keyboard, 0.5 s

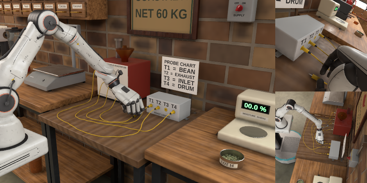R -21 565 1361, 12 98 16, 84 -1 -54, 3, tips 24 49 155, 26 85 156, 9 62 105, -14 57 93, -30 55 84. Camera 580, 0 30 95, 100 0 0

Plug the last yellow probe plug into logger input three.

> d1 f16 w2 k2 j1 x1
